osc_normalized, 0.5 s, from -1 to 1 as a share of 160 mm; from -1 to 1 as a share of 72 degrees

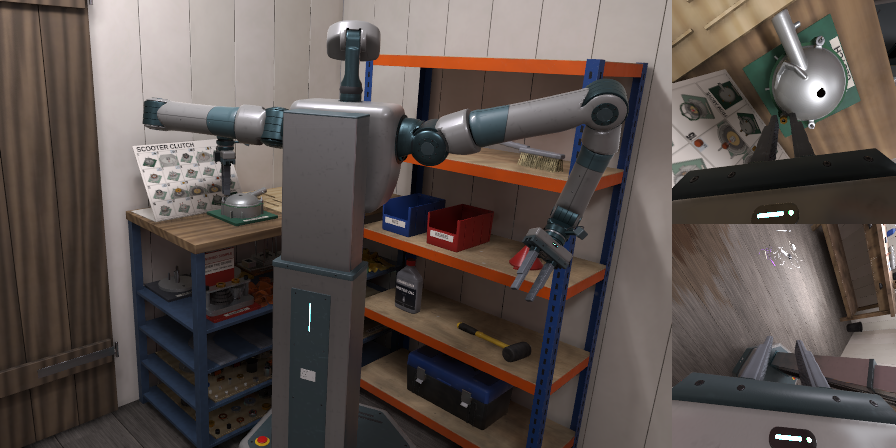R 16 -529 899, -64 30 -71, -31 74 60, 42. L 385 632 953, 0 0 -100, -70 -71 0, 21. Base. Camera -1478 -582 1470, 89 36 -28, 38 -92 4

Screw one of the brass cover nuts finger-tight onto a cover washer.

[0.000, 0.000, 0.000, 0.000, 0.000, 0.000, 0.33, -0.001, 0.005, 0.000, 0.001, 0.004, 0.826, 0.67, 0.000, 0.000, 0.000]
